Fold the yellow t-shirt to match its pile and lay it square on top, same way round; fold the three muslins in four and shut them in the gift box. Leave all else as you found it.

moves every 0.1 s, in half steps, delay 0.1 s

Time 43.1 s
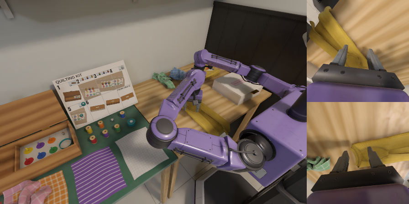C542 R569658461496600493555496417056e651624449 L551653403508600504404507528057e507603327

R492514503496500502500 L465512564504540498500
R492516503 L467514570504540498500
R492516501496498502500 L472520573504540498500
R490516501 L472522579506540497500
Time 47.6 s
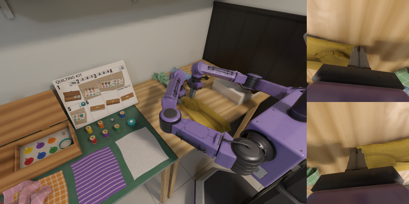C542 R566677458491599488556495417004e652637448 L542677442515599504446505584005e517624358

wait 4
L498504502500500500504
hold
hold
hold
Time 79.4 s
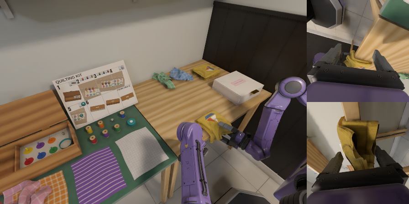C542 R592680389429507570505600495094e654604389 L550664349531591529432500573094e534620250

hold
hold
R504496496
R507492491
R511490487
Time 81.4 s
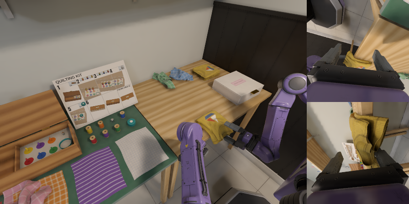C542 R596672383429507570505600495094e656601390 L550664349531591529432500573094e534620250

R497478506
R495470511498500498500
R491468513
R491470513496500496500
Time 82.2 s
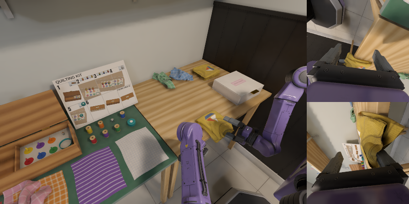C542 R594665386430511570508599492094e660592390 L550664349531591529432500573094e534620250

R486486520496500496500
R483492526496500496500
R481498528496500496500
R486500522
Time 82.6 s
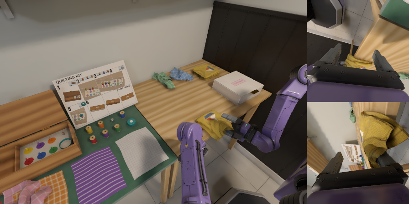C542 R592663389430514570510599490094e663588389 L550664349531591529432500573094e534620250

R491500513498500498500
hold
R500500500
hold
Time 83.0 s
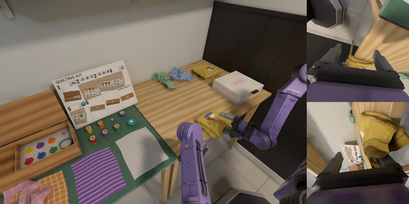C542 R591663391430516570511599489094e664587389 L550664349531591529432500573094e534620250

hold
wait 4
R502510500500500500493
R502520498
R504528498500500500493e488524505
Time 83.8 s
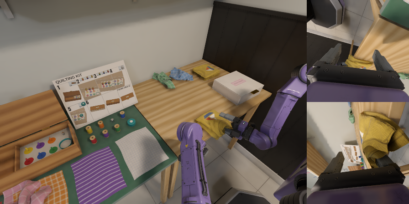C542 R591663391430516570511599489087e664587389 L550664349531591529432500573094e534620250

R504530498e489526507
R504530498500500500493
R504534498
R502534498498500498493
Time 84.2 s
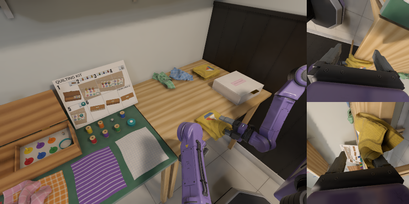C542 R592667390430514570510599490071e662591390 L550663349531591529432500573094e534620250

R502542498
R500538500496500496493
R502542500 L496504502
R500534500496500496493
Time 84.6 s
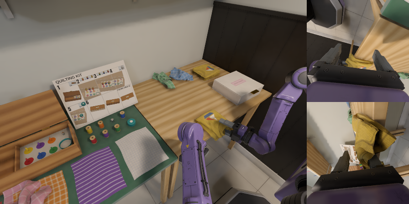C542 R592669390430513570509599491052e660594390 L551663349531591529432500573094e534620250

hold
R496524502493500495493
R496524502493500495500
R494514503496500496493
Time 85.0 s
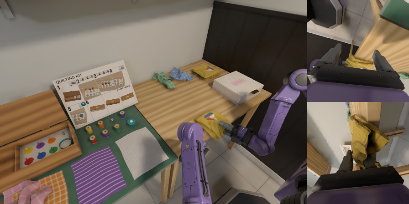C542 R593672390430513570509599491032e659596390 L551664349531591529432500573094e534620250

hold
R494506503498500498493
hold
R498502502498498498493
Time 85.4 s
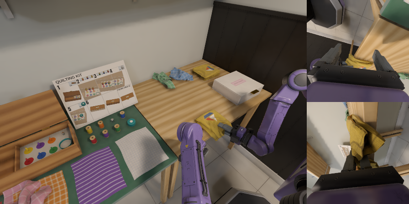C542 R592673390430515570511599490017e659596390 L550664349531591529432500573094e534620250

hold
R502500500500500500496
R500500500500500500500
hold
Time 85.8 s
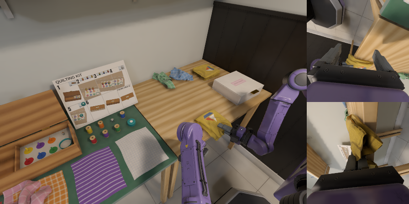C542 R592673390430516569511599489009e659596390 L550664349531591529432500573094e534620250

hold
R500498500500500500497
R500498500500500500504
hold
R500500500
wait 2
R498482504496500496500 L496480502496494502500
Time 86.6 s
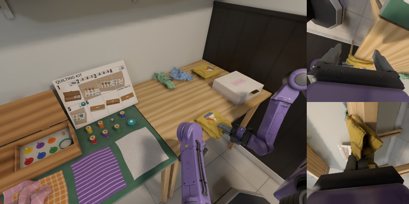C542 R592673390430516569511599489009e659596390 L550664349531591529432500573094e534620250

R497464508489500493500 L490462505494490505500
R492442515483500490500 L487444507493486507500
R490430519478500486500 L487438507491484507500
R483418528474500483500e589414505 L487436507491484507500
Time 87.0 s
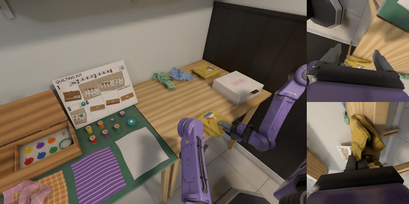C542 R591668391431522569515598484009e663590390 L549658350527592528428500569094e534619251

R477412533470500479500e601420505 L485436508491482507500
R474406539468500479500 L485436506491484507500
R472402541468500479500 L485436506491484507500
R472398541468498479500 L485436506491484507500
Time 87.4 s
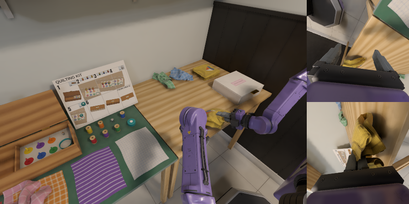C542 R588655397435540564525592469009e677577391 L546648351522594525422501563094e533616255

R474394541468498479500e578460492 L487436507491484509500e494480535
R480394538468498481500e566470493 L487436507491484509500
R488396536470498483500e554480498 L487436507491484507500
R495404531474498485500e544488501 L487436507491484507500
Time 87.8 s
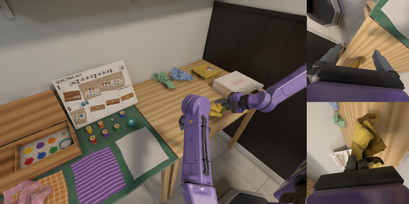C542 R584638403440557556534582453008e689570389 L544638352515596522417501555094e532613260

R499414524479498488500e532496503 L485440506491484507500
R502442516 L488456503
R501468508
hold
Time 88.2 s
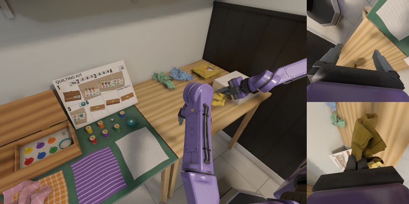C542 R584626407443566549539574445008e696569389 L542629353511598519413500549094e532608265

R500496500500500498500
L500500500
hold
hold
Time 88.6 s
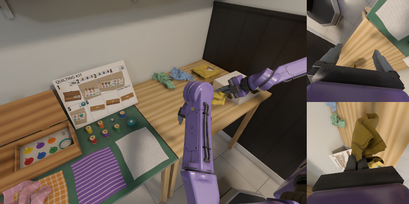C542 R584625407444567548540573445008e696569389 L542629353510598518413500549094e532608266

hold
hold
hold
hold
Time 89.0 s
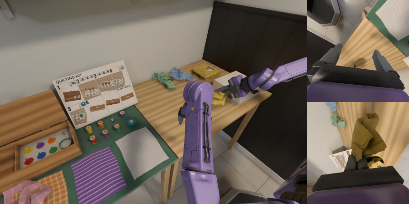C542 R584625407444567548540573445008e696568389 L542629353510598518413500549094e532608266

hold
hold
hold
hold
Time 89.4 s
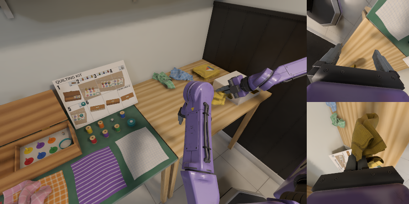C542 R584625407444567548540573445008e696569389 L542629353510598518413500549094e532608266

hold
hold
hold
hold
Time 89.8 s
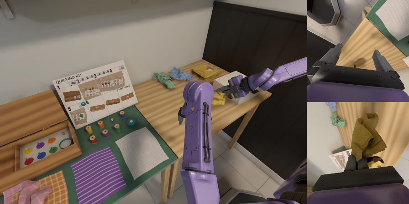C542 R584625407444567548540573445008e696569389 L542629353510598518413500549094e532608266

hold
hold
hold
hold
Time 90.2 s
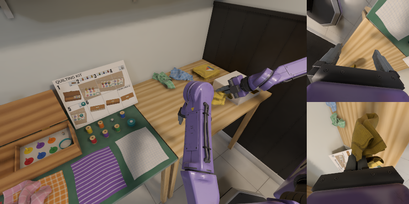C542 R584625407444567548540573445008e696569389 L542629353510598518413500549094e532608266

hold
hold
hold
hold
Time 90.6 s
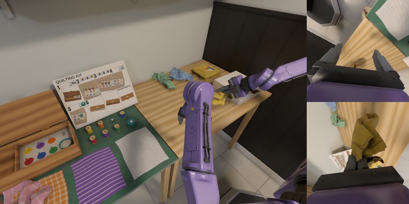C542 R584625407444567548540573445008e696569389 L542629353510598518413500549094e532608266

hold
hold
hold
hold
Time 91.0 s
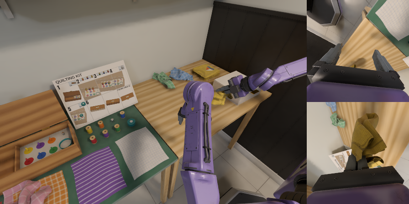C542 R584625407444567548540573445008e696569389 L542629353510598518413500549094e532608266

hold
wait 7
B502500500
B509500498
B520500496
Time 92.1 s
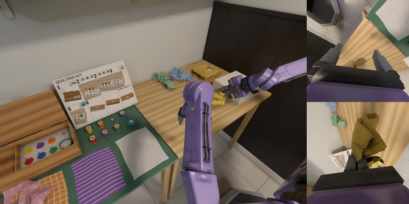C542 R584625408444567549540573445008e695569390 L542629353510598519413500549094e531608267

B532500494
R497506506 L497504506498498500500 B543500492
B553499490
B561499488
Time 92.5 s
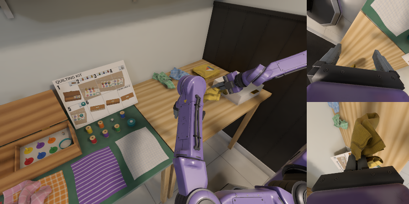C542 R579625418444567549539574445008e691568399 L537629364510598519413500550094e525608277

B567499488
B570499488
B572499487
B572499487
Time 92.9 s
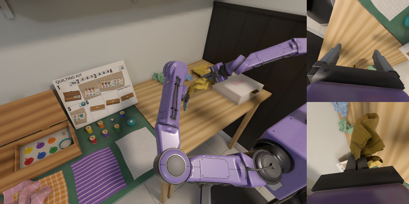C542 R570625443446567551537573443008e681568420 L525629391511598518415500552094e511608304

B570499488
B566499488
B560499490
B552500491
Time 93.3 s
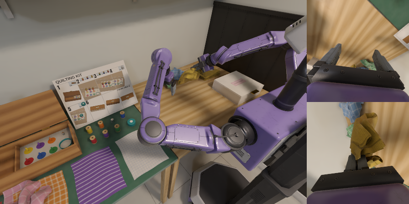C542 R561625470448567553535573442008e671569443 L514629420511598517417500555094e497608334

B542500493
B531500494
B519500495
hold
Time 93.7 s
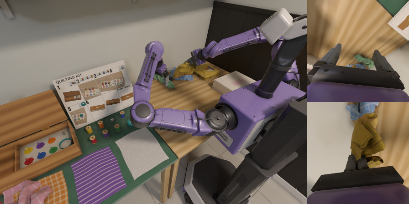C542 R555625488449567554534573441008e665569458 L507629438512598517418500557094e488608352

hold
hold
hold
hold
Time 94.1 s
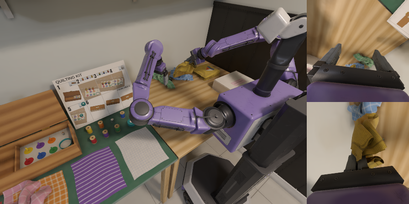C542 R555625489449567554534573441008e664568459 L507629440512598517418500557094e487608354

hold
hold
hold
hold
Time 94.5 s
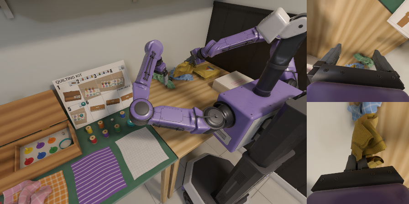C542 R555625490449567554534573441008e664569459 L507629440512598517418500557094e487608354

hold
hold
hold
hold
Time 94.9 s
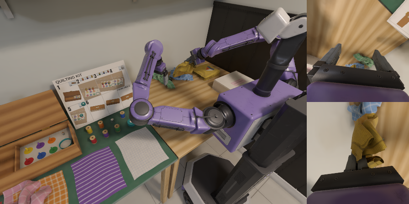C542 R555625490449567554534573441008e664569459 L507629440512598517418500557094e487608354

hold
hold
hold
hold
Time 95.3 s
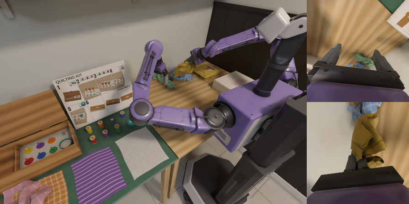C542 R555625489449567554534573441008e664569459 L507629440512598517418500557094e487608354

hold
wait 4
R510498517500512500500 L512506503502500498500
R520496534500524500500 L525510503506498497500
R529496549502534500500 L535516506508498495500
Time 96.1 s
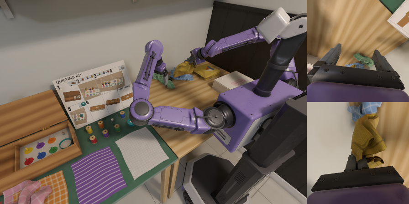C542 R556625491452567556531573440008e664568459 L508630440512598518418500557094e487608354

R534496553502538500500 L537518506508498495500
R536496552502540500500 L539518506508498495500
R538498554502540500500e482490486 L539518506508498495500
R540500554502540498500e481494488 L539518506508496495500
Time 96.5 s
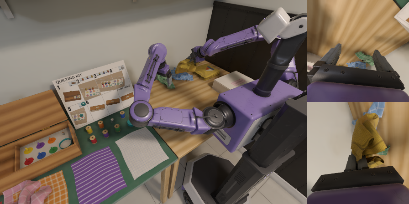C542 R560625499463567565520574436008e662566456 L513632441514597521417500556094e487609353

R542500554502540500500 L537518506508496495500
R546500551502540500500 L537518508508496495500
R546500551502540500500 L539518506508498495500
R550502551500540500500 L539518506508498495500
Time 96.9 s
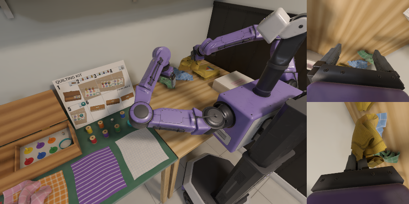C542 R567625507478566572506574433008e659565454 L519635442516595526416500554094e487610352

R550502551502540500500 L539518506508498495500
R552504551502540500500e481500496 L539518508508498495500
R553504549502540500500e482502500 L539516508510498495500
R555506548502540500500 L539518506509498493500
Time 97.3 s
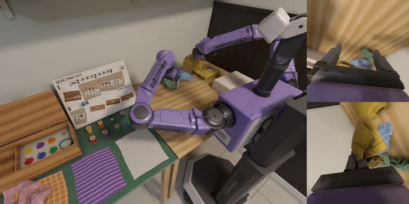C542 R574625515494565575492575434008e656564453 L525638443518594530415499553094e487611352

R557506548502540500500 L539516506510498495500
R559508548502540500500 L539518506508498495500
R561508546502540500500 L539518506508498495500
R563510546500540500500e485510506 L539518508507496493500
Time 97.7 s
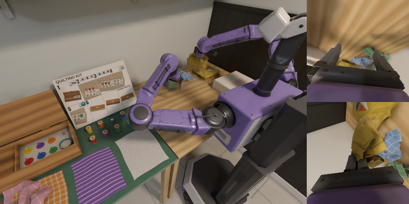C542 R583626523510565575478575438008e653565453 L531640444520592534415499552094e487612352

R565510545500540498500e487512509 L539518508508496495500
R567510545502538498500e487514513 L539516506508498495500
R567510545502538500500e487514511 L539516506508498495500
R569512545502540500500e487516513 L537516506508498495500
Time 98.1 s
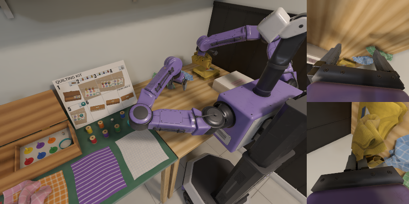C542 R594628530526565572466576444008e651566454 L537643446522590538414499551094e487612352

R571514545502540500500 L537518506508498495500
R573514544502540500500 L537518506508498495500
R575516544502540500500 L539518506510498495500e499514508
R577514542502540500500 L539516506510498495500e499512508
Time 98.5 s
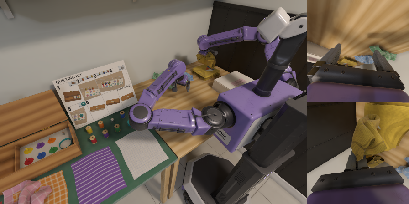C542 R605630537541564565455576453008e649569456 L543646447524587542413500549094e486613353

R574514538502538500500 L537516506508498495500
R553510528502528500500 L527510505506498495500
R530506517
R511502505
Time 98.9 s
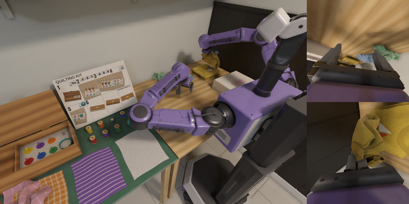C542 R615632543552564557447576463008e647573459 L548649448525585546413500548094e486615355

hold
L500500498
hold
hold
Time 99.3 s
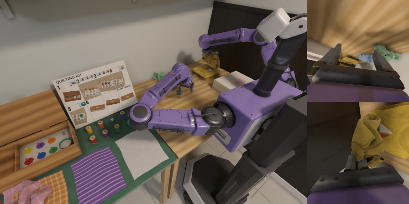C542 R616633543553563556447577464008e647573459 L549649448526585546412500548094e486615355

hold
hold
L500500500
hold
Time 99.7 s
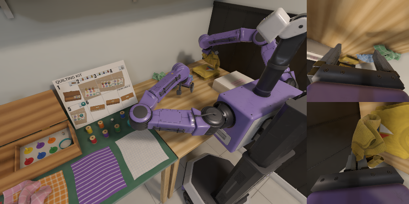C542 R616633543553563556447577464008e647573459 L549649448526585546412500548094e486615355

hold
hold
hold
hold
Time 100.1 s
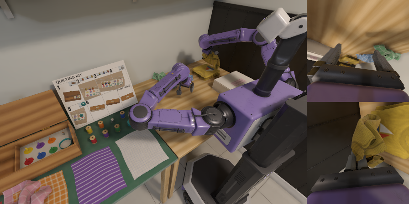C542 R616633543553563556447577464008e647573459 L549649448526585546412500548094e486615355

hold
hold
hold
hold
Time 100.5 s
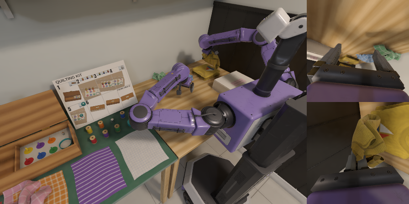C542 R616633543553563556447577464008e647573459 L549649448526585546412500548094e486615355

hold
hold
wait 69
R520512514
R537526526
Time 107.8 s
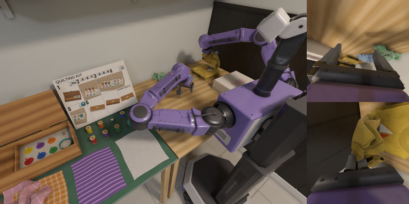C542 R616633543553563556447577464008e647573459 L549649448526585546412500548094e486615355

R548540533e527514525
R543546530
R524544514504500498500
R498536498505500493500
